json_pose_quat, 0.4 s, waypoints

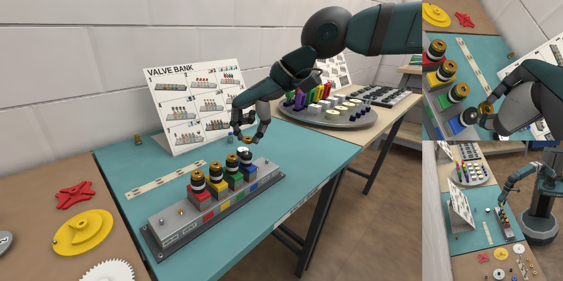R 634 -436 150, 0 0 -100, 79 -62 0, 10, tips 15 29 124, 15 63 125, 6 44 63. Base. Camera 797 -56 360, -18 -86 -47, -98 21 -2
{"arm": {"position": [0.634, -0.436, 0.150], "rotation": [0.002, 0.899, 0.438, -0.002], "gripper": 0.010, "thumb": [0.015, 0.029, 0.124], "index": [0.015, 0.063, 0.125], "middle": [0.006, 0.044, 0.063]}, "base": [0.000, 0.000, 0.000]}

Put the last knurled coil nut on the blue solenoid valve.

{"arm": {"position": [0.634, -0.437, 0.147], "rotation": [0.002, 0.899, 0.437, -0.002], "gripper": 0.000, "thumb": [0.016, 0.038, 0.122], "index": [0.017, 0.055, 0.122]}}
